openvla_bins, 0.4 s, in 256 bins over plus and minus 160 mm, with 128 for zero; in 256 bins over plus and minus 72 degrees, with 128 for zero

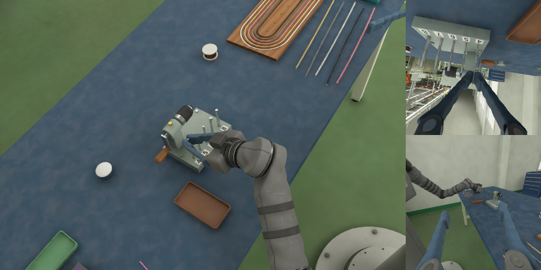R 470 -227 899, -80 58 -17, -59 -69 42, 124. L -33 19 954, -65 -13 74, -58 72 -38, 2. Camera 918, -12 -54 -83

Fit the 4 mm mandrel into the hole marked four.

128 128 128 128 128 128 255 129 130 132 128 128 128 0
